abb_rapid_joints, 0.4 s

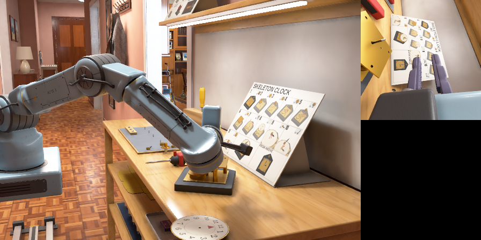R joints 55 66 6 59 -57 -131 14, 575 -373 176, 54 84 2, 2 -3 100, 18. Torso joints 503. Base. Camera 171 -1254 387, 32 93 -19, 94 -33 0
MoveAbsJ [54.9,65.9,5.6,59.0,-57.3,-131.0,14.2], vmax, fine, tool0;
g_MoveTo 17.7;
Set_torso [503.1];
Set_base [0.0,0.0,0.0];

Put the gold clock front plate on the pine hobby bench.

MoveAbsJ [54.7,69.3,5.4,55.0,-58.2,-132.5,12.6], vmax, fine, tool0;
Set_base [0.0,0.1,0.0];
